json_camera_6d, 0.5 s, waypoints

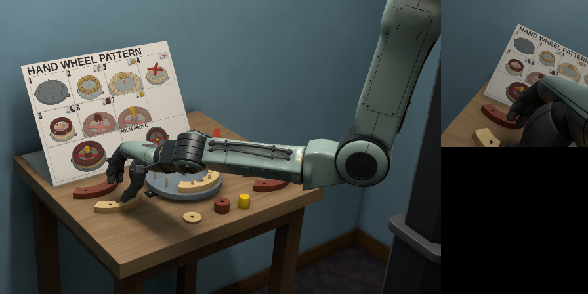R -227 90 1549, -43 72 55, -45 -70 56, 38, tips 20 28 149, 31 84 150, 8 85 150, -14 49 80. Base. Camera 854, 6 -89 -45
{"arm": {"position": [-0.227, 0.090, 1.549], "rotation": [-0.783, 0.012, -0.622, -0.453, -0.696, 0.557], "gripper": 0.038, "thumb": [0.020, 0.028, 0.149], "index": [0.031, 0.084, 0.150], "middle": [0.008, 0.085, 0.150], "ring": [-0.014, 0.049, 0.080]}, "base": [0.000, 0.000, 0.000]}

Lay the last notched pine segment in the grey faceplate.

{"arm": {"position": [-0.228, 0.095, 1.553], "rotation": [-0.831, 0.135, -0.539, -0.524, -0.512, 0.680], "gripper": 0.038, "thumb": [0.019, 0.028, 0.149], "index": [0.031, 0.084, 0.150], "middle": [0.008, 0.086, 0.149], "ring": [-0.014, 0.049, 0.079]}, "base": [0.000, 0.000, 0.000]}
